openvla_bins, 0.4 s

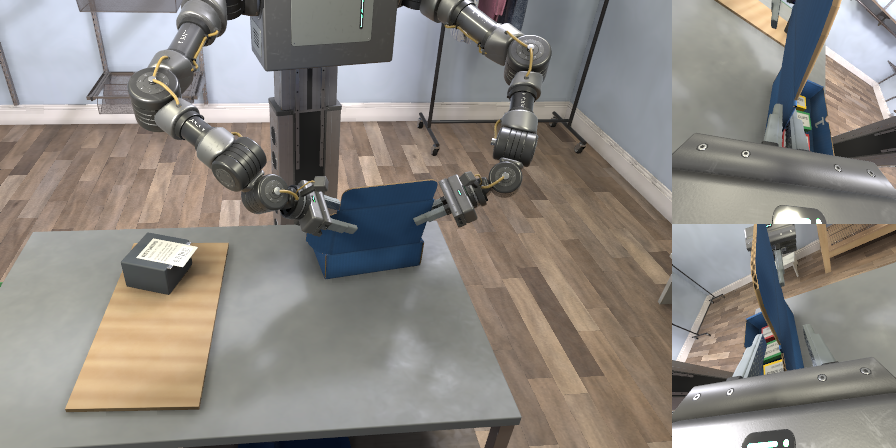R 23 -13 1202, 78 21 58, 25 75 -61, 52. L 190 -15 1269, -90 40 20, -19 -75 63, 7. Base. Camera 876, 4 -82 -57

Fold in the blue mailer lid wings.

78 146 130 128 128 128 121 128 128 128 128 128 128 0 128 128 128
